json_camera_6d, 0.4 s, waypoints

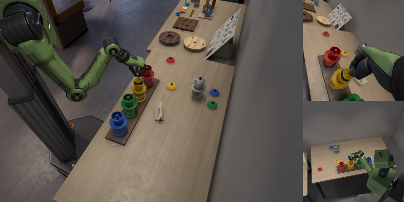R -72 -138 1019, 0 64 77, 97 -20 16, 4, tips 15 38 124, 24 58 126, 7 56 125, -10 43 57. Base. Camera 900, 0 -64 -77
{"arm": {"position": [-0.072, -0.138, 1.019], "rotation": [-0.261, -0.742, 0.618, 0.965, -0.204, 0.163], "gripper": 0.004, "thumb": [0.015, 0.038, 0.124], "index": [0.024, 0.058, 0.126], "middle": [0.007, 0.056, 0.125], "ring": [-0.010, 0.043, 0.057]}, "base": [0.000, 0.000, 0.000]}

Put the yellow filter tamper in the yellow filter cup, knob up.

{"arm": {"position": [-0.072, -0.112, 1.050], "rotation": [-0.261, -0.742, 0.617, 0.965, -0.204, 0.163], "gripper": 0.000, "thumb": [0.016, 0.046, 0.123], "index": [0.023, 0.053, 0.124], "middle": [0.006, 0.053, 0.123], "ring": [-0.010, 0.043, 0.057]}, "base": [0.000, 0.000, 0.000]}
